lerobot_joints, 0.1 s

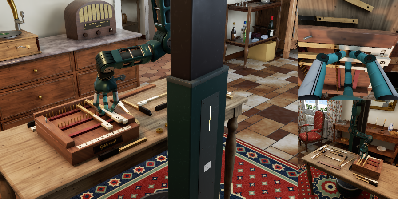R joints -71 -14 102 -41 -97 -77, 219 165 100, 4 1 -100, -83 55 -3, 15, tips 0 -16 152, 10 6 153, -17 10 153. Torso joints 835. Base. Camera -769 934 680, 64 -66 -40, -73 -68 -3
{"j1.pos": -71.0, "j2.pos": -13.8, "j3.pos": 102.3, "j4.pos": -41.0, "j5.pos": -97.1, "j6.pos": -77.1, "grip.pos": 10, "thumb_x.pos": 0.0, "thumb_y.pos": -16.0, "thumb_z.pos": 152.2, "index_x.pos": 9.9, "index_y.pos": 5.7, "index_z.pos": 152.7, "middle_x.pos": -17.4, "middle_y.pos": 10.1, "middle_z.pos": 152.9, "t1.pos": 835.3, "forward.pos": 0.0, "left.pos": 0.0, "turn_left.pos": 0.0}

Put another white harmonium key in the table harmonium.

{"j1.pos": -71.0, "j2.pos": -13.8, "j3.pos": 102.3, "j4.pos": -41.1, "j5.pos": -97.2, "j6.pos": -77.1, "grip.pos": 0, "thumb_x.pos": 0.0, "thumb_y.pos": -15.6, "thumb_z.pos": 152.1, "index_x.pos": 9.3, "index_y.pos": 4.9, "index_z.pos": 151.6, "middle_x.pos": -14.5, "middle_y.pos": 8.1, "middle_z.pos": 151.6, "t1.pos": 835.3, "forward.pos": 0.0, "left.pos": 0.0, "turn_left.pos": 0.0}
